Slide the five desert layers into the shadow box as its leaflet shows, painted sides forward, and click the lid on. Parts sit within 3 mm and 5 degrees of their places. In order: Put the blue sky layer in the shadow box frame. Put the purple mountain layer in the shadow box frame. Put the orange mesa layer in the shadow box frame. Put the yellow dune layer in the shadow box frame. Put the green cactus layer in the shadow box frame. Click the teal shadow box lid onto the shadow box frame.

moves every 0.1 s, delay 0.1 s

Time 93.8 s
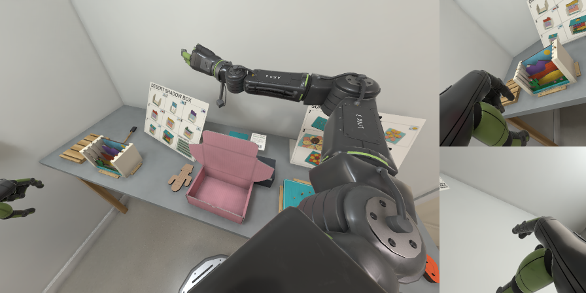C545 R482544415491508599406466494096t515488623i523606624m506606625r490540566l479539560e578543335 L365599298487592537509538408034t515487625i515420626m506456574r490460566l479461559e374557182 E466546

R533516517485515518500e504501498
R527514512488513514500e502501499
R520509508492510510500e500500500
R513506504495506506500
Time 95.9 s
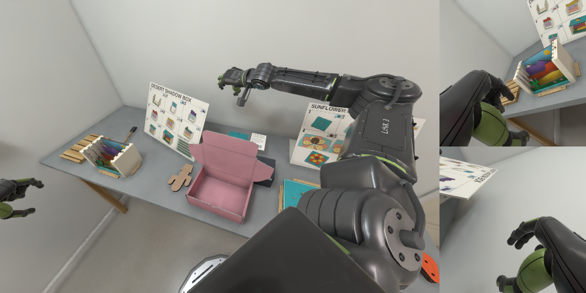C545 R510576414498578563415465540049t515516624i524578625m506580625r490540566l479539559e590541326 L364599298487592537509538408034t515487625i515420626m506456574r490460566l479461559e374557182 E466546

R511522489483493498500m500501500e500505501
R510523489483493498500i500503500e498503502
R510526489483493498500
R509528489484493498500
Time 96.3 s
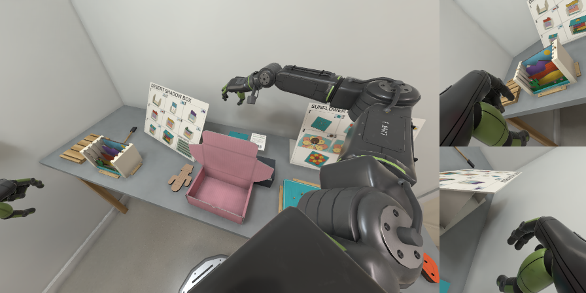C545 R515587409495591542410478539051t515514624i524580625m506580625r490540567l478539560e591543326 L364600298487592537509538408034t515487625i515420626m506456574r490460566l479461559e374557182 E466546

R509533489484493498500
R509540490484493498500
R508545491486494498500
R506549493489496498500
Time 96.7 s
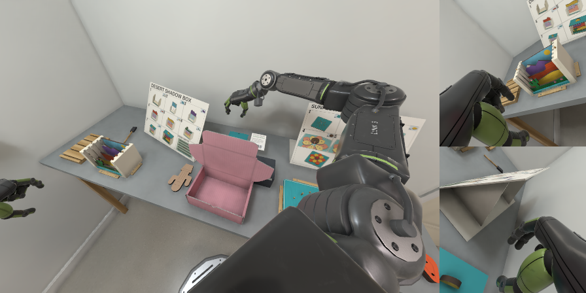C545 R519602404495598518406489533052t515514624i524581625m506580625r490540567l478539560e587546329 L365600298487592537509538408034t515487625i515420626m506456574r490460566l479461559e374557182 E466546

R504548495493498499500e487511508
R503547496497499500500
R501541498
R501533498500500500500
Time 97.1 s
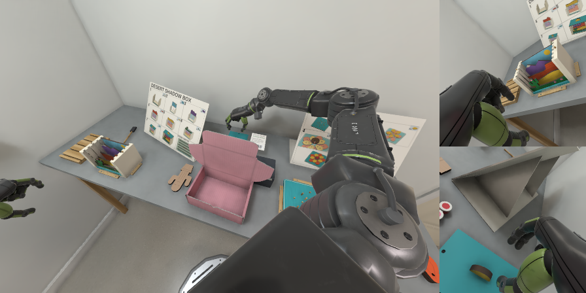C545 R521623401496600507405494530052t515514624i524581625m506580625r490540567l478539560e582551333 L365599298487592537509538408034t515487625i515420626m506456574r490460566l479461559e374557182 E466546

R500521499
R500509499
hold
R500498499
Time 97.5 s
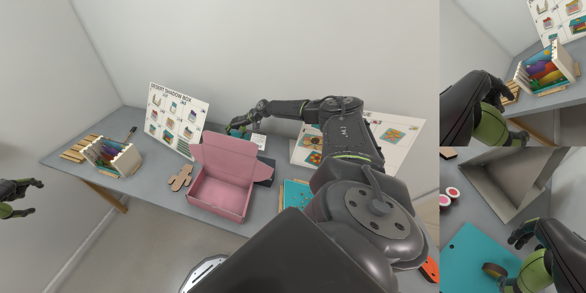C545 R521634401496600506405494530052t515514624i524581625m506580625r490540567l478539560e580556334 L365599298487592537509538408034t515487625i515420626m506456574r490460566l479461559e374557182 E466546

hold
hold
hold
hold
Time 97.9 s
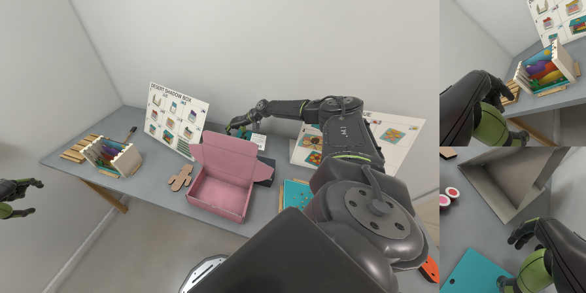C545 R521634401496600507405494530052t515514624i524581625m506580625r490540567l478539560e580556334 L365599298487592537509538408034t515487625i515420626m506456574r490460566l479461559e374557182 E466546

R503500500499500497500t500511500i500489500m500490500
R506501502498501494500t500512500i500488500m500488500
R510502505497501491500t500511500i500489500m500489500
R513503506497501488500t500505499i500498499m500498499r500500499l501500499
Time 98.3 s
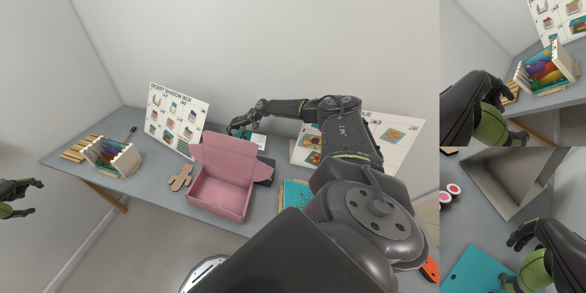C545 R522635402500600505405499530036t515521624i524572625m506573625r490540567l478539560e578556335 L364599298487592537509538408034t515487625i515420626m506456574r490460566l479461559e374557182 E466546

R515504506496501486500t500501500i500498500m500498500
R516503506496502486500t500503499i500497499m500497499
R514503506496502488500t501511497i499493499m500493498r500500497l500500498
R511502505497501490500t500502500i499500500m500499500r500501500l500500501
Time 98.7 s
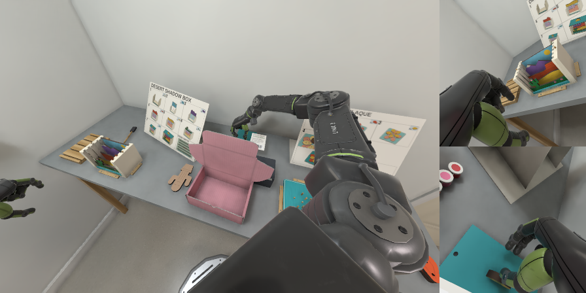C545 R529637404519598499407519532027t515526624i524568625m506568625r490540566l479539559e572554338 L365599298487592537509538408034t515487625i515420626m506456574r490460566l479461559e374557182 E466546

R508502502498501492500t501508499i499497500m500497500r500501499l500500499
R505501501499501495500t500497501i500501501m500501501r500500501l500500501
R502499500t500495502i501502501m500502501r500500501
Rt499493502
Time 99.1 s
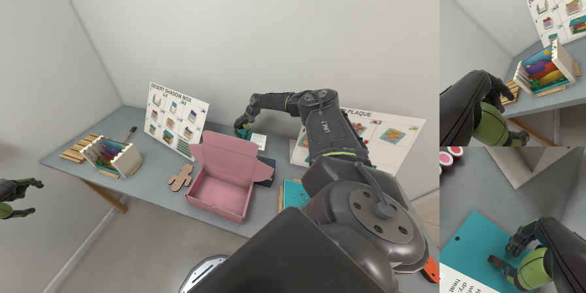C545 R533638406530595495410530532016t516533623i523564625m506564624r490541565l479539559e567554340 L365599298487592537509538408034t515487625i515420626m506456574r490460566l479461559e374557182 E466546

hold
hold
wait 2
R501498499
R501498498
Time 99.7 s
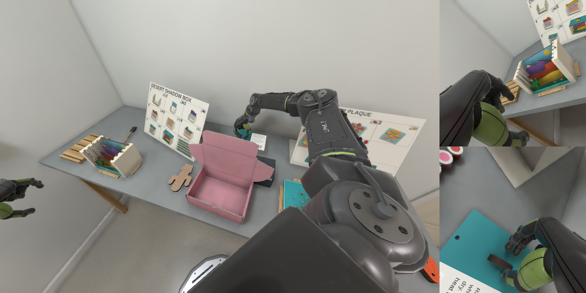C545 R534638406531595495410531532026t515527625i524567626m506567625r490540566l479539559e567554340 L365599298487592537509538408034t515487625i515420626m506456574r490460566l479461559e374557182 E466546

hold
hold
hold
R502503500500499500500
R504507501
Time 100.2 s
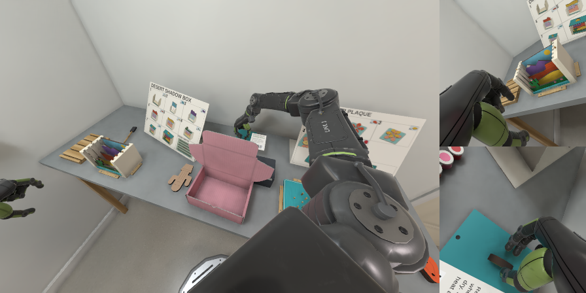C545 R534638406531595495410531532026t515527625i524567626m506567625r490540566l479539559e567554340 L365599298487592537509538408034t515487625i515420626m506456574r490460566l479461559e374557182 E466546

R504510501
R501510500
R497507500502499504500
R494503501503499509500
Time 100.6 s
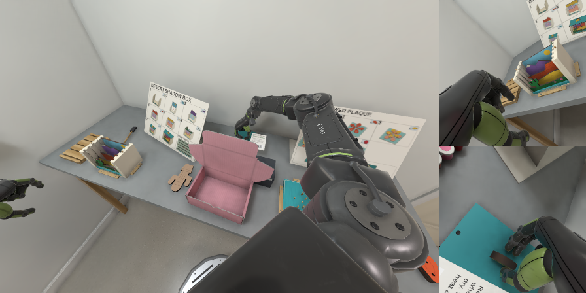C545 R535642406530595495410530531026t515527625i524567626m506567625r490540566l479539559e566557340 L365599298487592537509538408034t515487625i515420626m506456574r490460566l479461559e374557182 E466546

R492502501504499513500
R489501502505499516500
R489501502506499517500
R491501502506500516500
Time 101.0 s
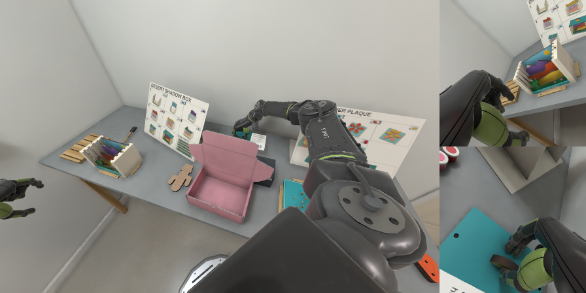C545 R530644408510599502405509531027t515525625i524567626m506567625r490540566l479539559e569561339 L365599298487592537509538408034t515487625i515420626m506456574r490460566l479461559e374557182 E466546

R494500502504500511500t500502499
R495499501502500506500e501511498
R496499500
hold
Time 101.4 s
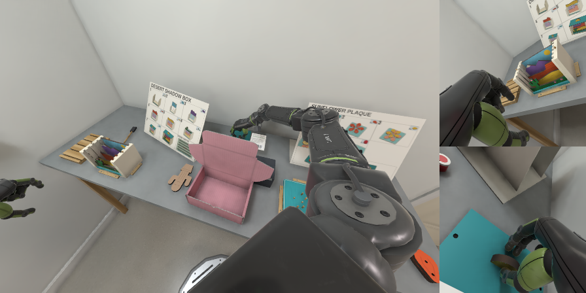C545 R526644409496600507405494531026t515526624i524567626m506567625r490540566l479539559e572566336 L365599298487592537509538408034t515487625i515420626m506456574r490460566l479461559e374557182 E466546

hold
Rt500499500i500494500m500495500
hold
Ri500494500m500495500
Ri500494500m500495500
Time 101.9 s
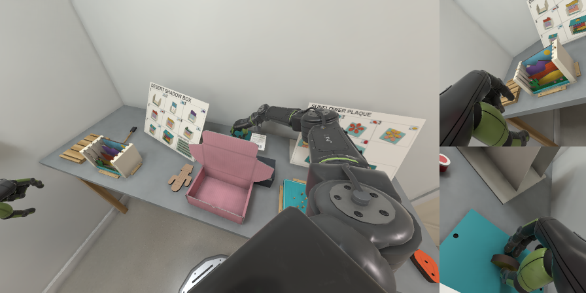C545 R526644409496600507405494531023t515526624i524563626m506564625r490540566l479539559e572567336 L365600298487592537509538408034t515487625i515420626m506456574r490460566l479461559e374557182 E466546

Ri500494500m500495500
Ri500494500m500495500
Ri500494500m500495500
Ri500494500m500495500
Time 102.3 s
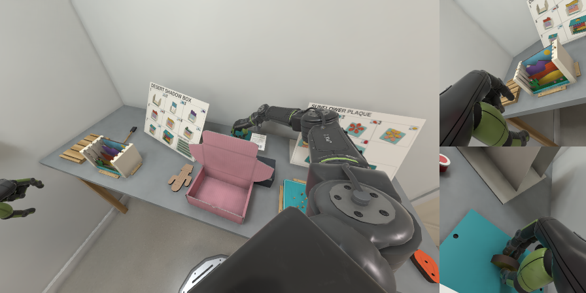C545 R526644409496600507405495531017t515525624i524557626m506558625r490540566l479539559e572567336 L365600298487592537509538408034t515487625i515420626m506456574r490460566l479461559e374557182 E466546

Rm500495500
Rt500503500i499497499m500499499
Rt501511499i498494498m500496498r500500499l500500499
Rt502519495i497491496m499493496r500500497l501500497
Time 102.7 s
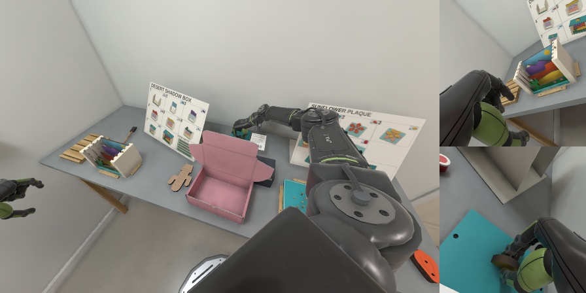C545 R526644409497600507405495531011t515526624i524551626m506553625r490540566l479539559e572567336 L365599298487592537509538408034t515487625i515420626m506456574r490460566l479461559e374557182 E466546

Rt503524493i497488495m499491496
Rm499491495r500500497
Ri497486494m500490495r500500497l501500498
Rt502523492l500500498
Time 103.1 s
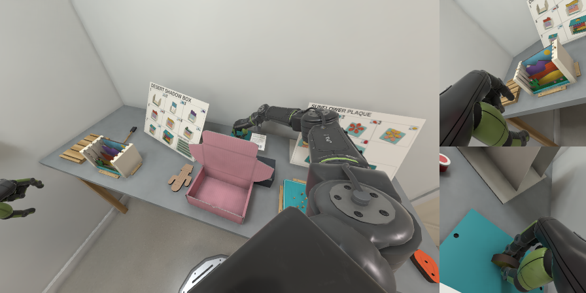C545 R526644409497600507405495531007t515529624i524550626m505551624r490540562l479539556e572567336 L365599298487592537509538408034t515487625i515420626m506456574r490460566l479461559e374557182 E466546

Rr500500497l500500498
Ri493489495r500500497l500500498
hold
Rr500501497l500501498
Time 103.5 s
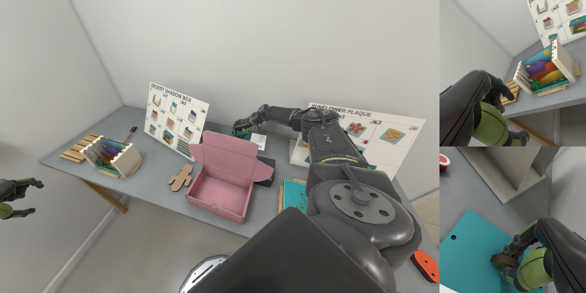C545 R526644409497600507405495531006t515529624i527549625m508551624r491540559l479539554e572567336 L365599298487592537509538408034t515487625i515420626m506456574r490460566l479461559e374557182 E466546

R500493499
R499482499
R498469498
R497458497t503523492i495488495r499501499l500501499
